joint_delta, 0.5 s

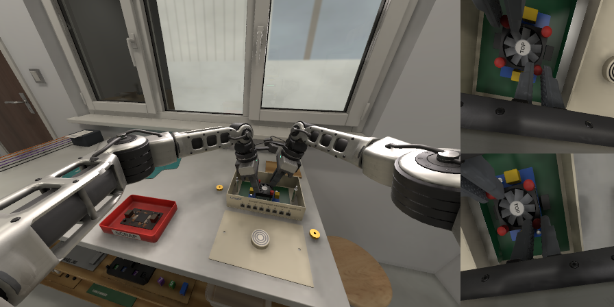R joints 94 1 -111 32 -54 75 114, 608 -27 63, 0 31 -95, 100 1 0, 12. L joints 88 16 -90 61 -78 76 134, 558 31 63, 0 -31 -95, -100 0 0, 12. Torso joints 327. Base. Camera 128 22 428, 85 21 -48, 24 -97 0

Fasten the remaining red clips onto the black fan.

R505508499519499494508488 L501501500504501502503488 B500500500
